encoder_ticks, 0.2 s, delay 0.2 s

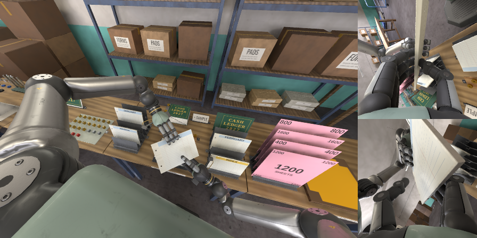R joints 43 23 -121 85 62 36 -142, 358 117 259, 13 89 43, 42 34 -84, 35, tips 0 -27 145, 23 26 147, 0 26 147, -23 26 147. L joints 87 65 -101 106 -61 48 11, 396 192 320, -38 -72 -58, 40 44 -81, 0, tips 0 10 143, 23 -8 146, 0 -8 147, -23 -8 146. Torso joints 935. Base. Camera 126 34 819, 60 27 -75, 41 -91 0
2537,2314,666,3019,2757,2461,435,35,0,-27,145,23,26,147,0,26,147,-23,26,147,3042,2787,899,3256,1348,2591,2171,0,0,10,143,23,-8,146,0,-8,147,-23,-8,146,935,0,0,2048

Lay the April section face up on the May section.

2536,2313,666,3019,2757,2461,435,12,0,-3,137,23,25,147,0,25,147,-23,25,147,3042,2787,899,3256,1348,2592,2171,0,0,-6,136,23,7,138,0,7,139,-23,6,139,935,0,0,2048
